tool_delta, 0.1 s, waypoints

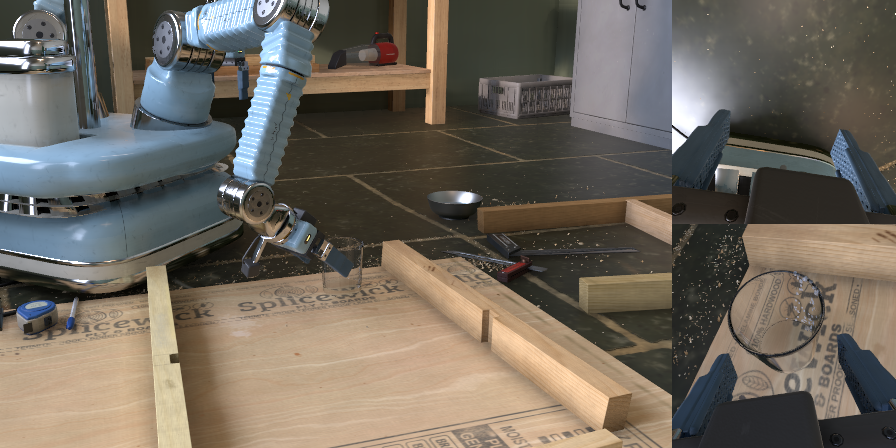R -24 443 1307, 56 65 52, 68 1 -73, 94. L -286 217 1995, 0 100 0, 89 0 -46, 94. Camera 523, 0 28 96, 100 1 0

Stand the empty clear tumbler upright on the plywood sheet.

R529500438500500500500 L500500500500500500500
